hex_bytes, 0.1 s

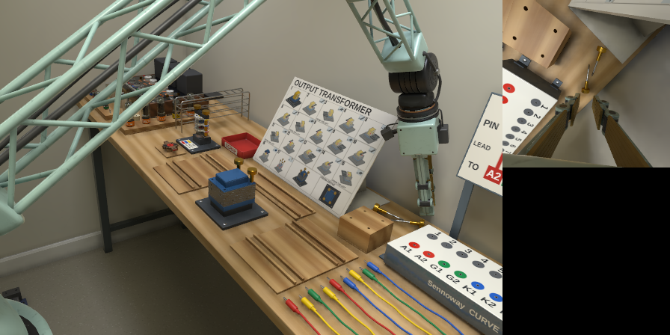R 469 558 961, 30 95 -1, 39 -12 91, 34. Camera 639, 2 45 89, 100 -5 0

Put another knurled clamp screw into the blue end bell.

8267EF870800800800CF3
